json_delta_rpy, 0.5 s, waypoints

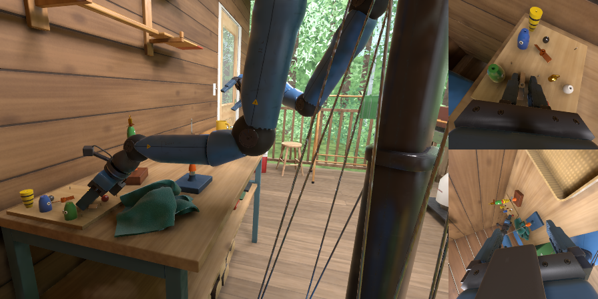R 581 -122 307, 17 77 -62, 0 -63 -78, 94. L 488 509 33, 46 54 -71, 76 -65 0, 24. Base. Camera -250 645 348, 73 -65 -24, -66 -75 2

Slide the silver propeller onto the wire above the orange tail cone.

{"right": {"position": {"x": 0.1, "y": 0.1, "z": 0.0}}, "left": {"position": {"x": -0.6, "y": -0.4, "z": -0.2}, "rotation": {"roll": 0.0, "pitch": 0.1, "yaw": 0.0}, "grip": 0.07}, "base": {"forward": 0.0, "left": 0.2, "turn_left": 0.0}}
